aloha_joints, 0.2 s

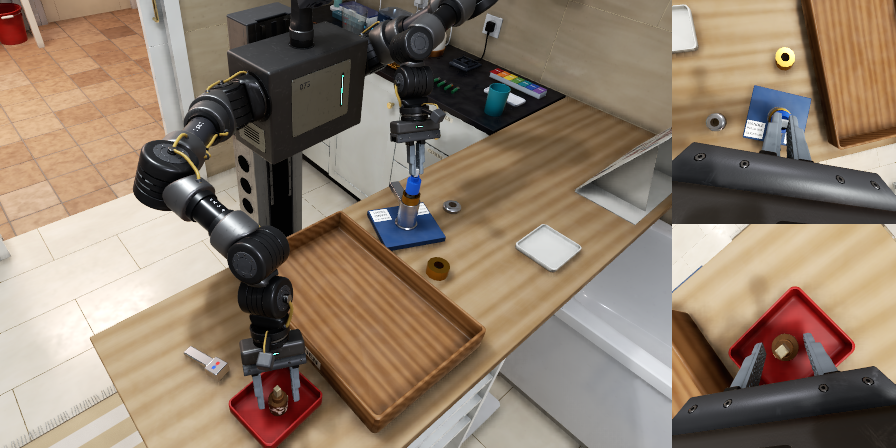R joints 109 54 -124 74 -59 -3 -40, 636 -576 892, 37 -21 -91, -49 -87 0, 53. L joints 131 8 -105 119 -59 5 -4, 473 1 1047, 38 -20 -90, -47 -88 0, 9. Torso joints 653. Base. Camera 999 -842 1728, -51 54 -67, 70 71 5
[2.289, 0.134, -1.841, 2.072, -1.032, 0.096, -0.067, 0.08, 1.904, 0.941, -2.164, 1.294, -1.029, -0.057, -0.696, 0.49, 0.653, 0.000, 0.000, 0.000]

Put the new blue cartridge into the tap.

[2.282, 0.133, -1.845, 2.082, -1.030, 0.074, -0.070, 0.00, 1.903, 0.942, -2.164, 1.294, -1.029, -0.057, -0.697, 0.49, 0.653, 0.000, 0.000, 0.000]
